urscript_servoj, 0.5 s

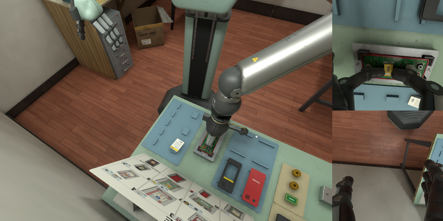R joints 144 56 -128 131 -79 27 68, 401 -290 286, 0 0 -100, 0 100 0, 126, tips 0 -75 145, 23 74 147, 0 74 147, -23 74 147. L joints 99 31 -127 101 -57 1 -30, 504 189 24, 0 1 -100, 99 -15 0, 9, tips 0 15 128, 23 -95 135, 0 -12 130, -23 -98 133. Torso joints 712. Base. Camera 825 151 660, -49 -23 -84, -36 93 -5
servoj([2.5149, 0.9797, -2.2398, 2.2838, -1.3771, 0.4639, 1.1791]) # right
rq_move(0) # right
set_thumb([0.000, -0.075, 0.145]) # right
set_index([0.023, 0.074, 0.147]) # right
set_middle([0.000, 0.074, 0.147]) # right
set_ring([-0.023, 0.074, 0.147]) # right
servoj([1.7215, 0.5345, -2.2214, 1.7643, -0.9888, 0.0194, -0.5317]) # left
rq_move(236) # left
set_thumb([0.000, 0.015, 0.128]) # left
set_index([0.023, -0.095, 0.135]) # left
set_middle([0.000, -0.012, 0.130]) # left
set_ring([-0.023, -0.098, 0.133]) # left
set_torso([0.712])
set_base([0.000, 0.000, 0.0000])

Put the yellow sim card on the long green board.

servoj([2.5130, 0.9800, -2.2406, 2.2845, -1.3756, 0.4615, 1.1799]) # right
servoj([1.6938, 0.5459, -2.1947, 1.7562, -1.0031, -0.0021, -0.5585]) # left
rq_move(240) # left
set_middle([0.000, -0.011, 0.129]) # left
set_ring([-0.023, -0.099, 0.133]) # left
set_base([0.000, 0.000, 0.0001])
